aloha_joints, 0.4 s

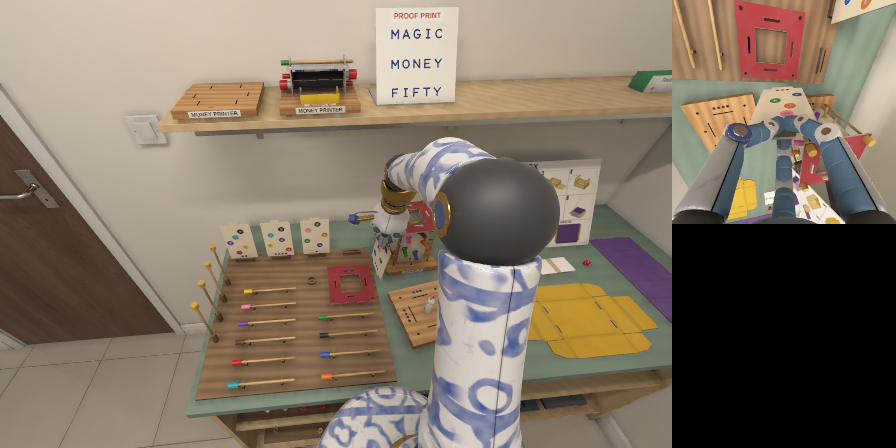R joints -4 20 -4 103 3 45 20, 552 7 1005, 20 1 -98, 91 -37 18, 0, tips 0 -6 146, 6 3 146, -9 5 146. Torso joints 534. Base. Head -2 43. Camera 23 149 1564, 73 -2 -68, -3 -100 0
[-0.061, 0.355, -0.066, 1.796, 0.048, 0.790, 0.351, 0.00, 0.000, -0.006, 0.146, 0.006, 0.003, 0.146, -0.009, 0.005, 0.146, 0.534, 0.000, 0.000, 0.000, -0.028, 0.752]

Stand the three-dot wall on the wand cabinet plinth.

[-0.076, 0.320, -0.210, 1.840, 0.109, 0.877, 0.831, 0.00, 0.000, 0.003, 0.141, -0.007, -0.004, 0.137, 0.004, -0.003, 0.138, 0.534, 0.000, 0.000, 0.000, -0.028, 0.752]
